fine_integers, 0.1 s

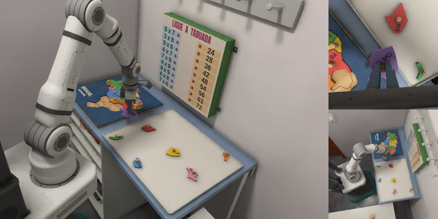R 507 36 848, 0 0 -100, -74 -67 1, 10. Camera -298 -617 1580, 71 41 -57, 56 -82 10
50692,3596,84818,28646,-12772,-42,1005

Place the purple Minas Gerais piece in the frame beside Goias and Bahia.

53343,9758,84495,28440,-13431,-39,5
